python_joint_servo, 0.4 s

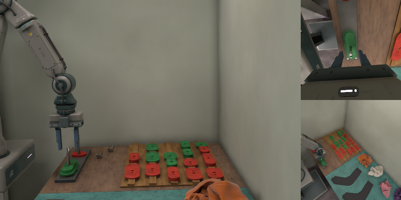R joints -33 9 -29 144 9 29 87, 347 28 105, 0 0 -100, 100 0 0, 48. Torso joints 497. Base. Camera 655 -1321 478, -1 99 -16, 100 0 -3
arm.servo_j([-0.584, 0.156, -0.510, 2.511, 0.153, 0.499, 1.518])
arm.gripper.move(0.048)
torso.move(0.497)
base.move(0.000, 0.000, 0.000)

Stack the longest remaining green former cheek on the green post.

arm.servo_j([-0.597, 0.250, -0.481, 2.267, 0.184, 0.659, 1.558])
arm.gripper.move(0.061)
